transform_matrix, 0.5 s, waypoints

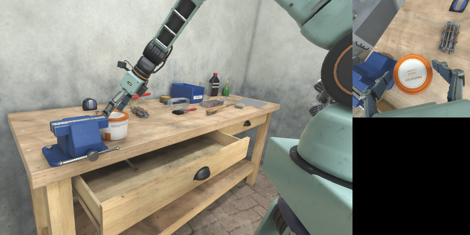R 535 -434 979, 55 -6 -83, -12 -99 -1, 125. Camera 299 264 1195, -1 -96 -29, -100 -1 9
matrix: 0.823 -0.123 0.554 0.535 -0.106 -0.992 -0.064 -0.434 0.558 -0.006 -0.830 0.979; gripper: 0.125

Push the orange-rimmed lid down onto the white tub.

matrix: 0.823 -0.123 0.554 0.533 -0.105 -0.992 -0.064 -0.434 0.558 -0.005 -0.830 0.996; gripper: 0.130
